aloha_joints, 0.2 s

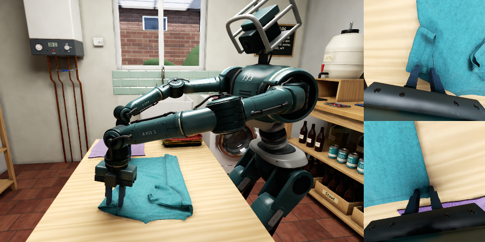R joints 88 3 -118 40 -69 71 -54, 608 -85 814, 0 -1 -100, 100 -3 0, 24. L joints 87 29 -106 56 96 -67 -79, 619 245 822, 11 -3 -99, -95 28 -11, 26. Torso joints 356. Base. Camera 529 846 1230, -18 -95 -26, -98 19 1
[1.514, 0.508, -1.851, 0.985, 1.678, -1.175, -1.379, 0.24, 1.544, 0.051, -2.066, 0.698, -1.203, 1.239, -0.948, 0.22, 0.356, 0.000, 0.000, 0.000]

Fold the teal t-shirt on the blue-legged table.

[1.515, 0.517, -1.852, 1.002, 1.674, -1.173, -1.370, 0.19, 1.549, 0.065, -2.073, 0.739, -1.212, 1.223, -0.923, 0.18, 0.356, 0.000, 0.000, 0.000]
